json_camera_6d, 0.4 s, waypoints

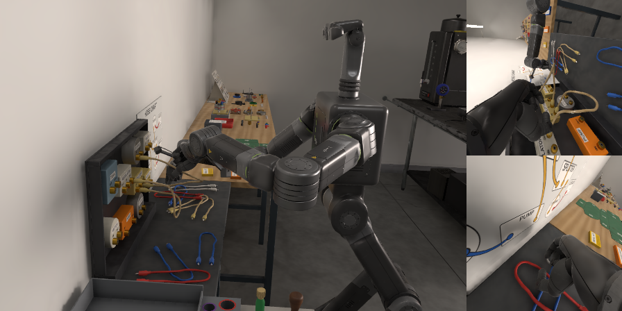R -279 129 1769, -29 93 24, -20 -30 93, 13, tips 17 27 107, 17 67 108, 6 44 74, -10 40 66, -21 39 60. L -180 58 1270, -73 59 35, -21 28 -94, 9, tips 18 -29 106, 18 -64 108, 7 -43 74, -10 -40 66, -22 -39 60. Base. Camera 1513, 4 -95 -29
{"right": {"position": [-0.279, 0.129, 1.769], "rotation": [-0.935, -0.226, -0.274, -0.200, -0.301, 0.932], "gripper": 0.013, "thumb": [0.017, 0.027, 0.107], "index": [0.017, 0.067, 0.108], "middle": [0.006, 0.044, 0.074], "ring": [-0.010, 0.040, 0.066], "little": [-0.021, 0.039, 0.060]}, "left": {"position": [-0.180, 0.058, 1.270], "rotation": [0.651, 0.755, 0.078, -0.215, 0.282, -0.935], "gripper": 0.009, "thumb": [0.018, -0.029, 0.106], "index": [0.018, -0.064, 0.108], "middle": [0.007, -0.043, 0.074], "ring": [-0.010, -0.040, 0.066], "little": [-0.022, -0.039, 0.060]}, "base": [0.000, 0.000, 0.000]}

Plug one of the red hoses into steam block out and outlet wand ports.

{"right": {"position": [-0.286, 0.168, 1.782], "rotation": [-0.942, -0.242, -0.232, -0.155, -0.299, 0.941], "gripper": 0.013, "thumb": [0.017, 0.026, 0.106], "index": [0.018, 0.067, 0.107], "middle": [0.006, 0.043, 0.074], "ring": [-0.010, 0.040, 0.066], "little": [-0.021, 0.039, 0.060]}, "left": {"position": [-0.180, 0.058, 1.270], "rotation": [0.651, 0.755, 0.078, -0.215, 0.282, -0.935], "gripper": 0.009, "thumb": [0.018, -0.029, 0.106], "index": [0.018, -0.064, 0.108], "middle": [0.006, -0.043, 0.074], "ring": [-0.010, -0.040, 0.066], "little": [-0.021, -0.039, 0.060]}, "base": [0.000, 0.000, 0.000]}
